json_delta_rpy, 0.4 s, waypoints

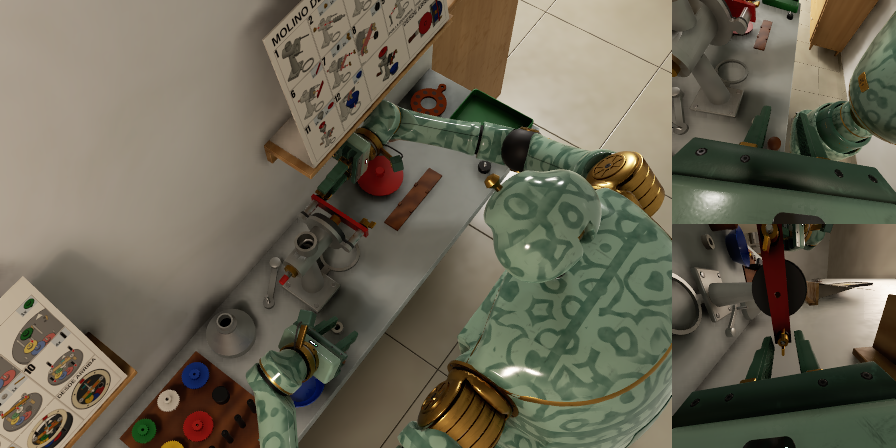R 574 -26 951, -1 100 -1, -13 1 99, 30. L 371 182 934, -1 -79 -61, -100 2 0, 37. Base. Camera -13 539 2315, 34 -34 -88, -79 -62 -7

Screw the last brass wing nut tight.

{"right": {"position": {"x": -0.4, "y": -0.1, "z": 0.0}, "rotation": {"roll": -0.1, "pitch": -16.3, "yaw": 0.0}, "grip": 0.40}, "left": {"position": {"x": 0.0, "y": -0.4, "z": 0.2}, "rotation": {"roll": -0.5, "pitch": 0.2, "yaw": -0.1}}, "base": {"forward": -0.1, "left": 0.4, "turn_left": 0.0}}
